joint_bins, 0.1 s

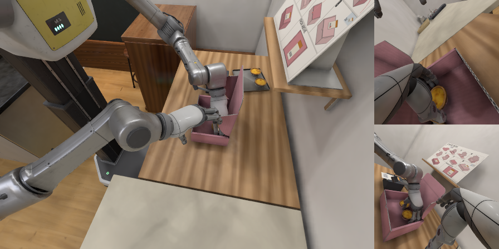R joints 19 49 -36 125 39 -44 14, 581 -154 1037, 27 27 -93, 65 66 38, 104, tips 9 -10 133, 25 113 135, 6 113 135, -12 113 131. L joints 37 21 -53 85 45 -52 -19, 635 2 849, 13 5 -99, -33 94 0, 70, tips 11 -6 134, 25 -92 135, 7 -92 135, -11 -91 131. Torso joints 875. Base. Camera 642 -453 1478, -18 56 -81, 96 27 -3

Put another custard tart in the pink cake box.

128 128 128 128 128 128 128 255 128 128 128 128 128 128 128 128 128 128 128 128 128 128 128 128 128 128 128 175 128 128 128 128 129 128 128 128 128 128 128 128 128 128 128 128
